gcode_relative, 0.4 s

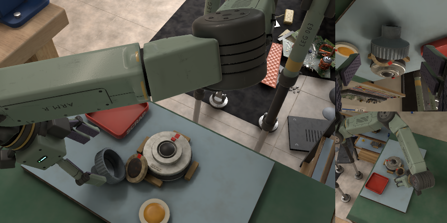R 700 -101 101, -38 37 -84, -65 -76 -4, 90. Camera 870 165 652, -49 -29 -82, -51 86 -1

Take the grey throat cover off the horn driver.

G91 G1 X-3.2 Y5.9 Z-24.1 A3.3 B6.6 C-2.8 S89.9
